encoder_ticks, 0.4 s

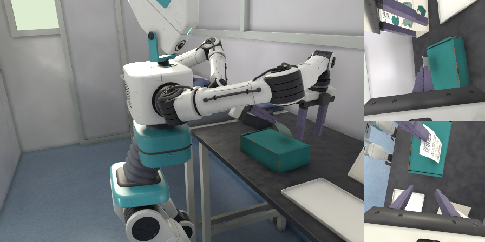R joints 108 42 -101 82 -71 90 -61, 523 -235 162, -2 10 -99, 99 17 0, 75. L joints 111 -2 -106 115 -131 88 37, 469 -85 175, 82 -11 -55, -57 -11 -82, 0. Torso joints 301. Base. Camera -151 -1085 575, 24 92 -32, 96 -27 -5
3282,2525,894,2978,1235,3073,1356,75,3311,2025,847,3357,561,3049,2470,0,301,0,0,2048

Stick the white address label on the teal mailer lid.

3281,2525,894,2977,1236,3073,1356,75,3296,2021,829,3361,541,3045,2481,0,301,0,0,2048
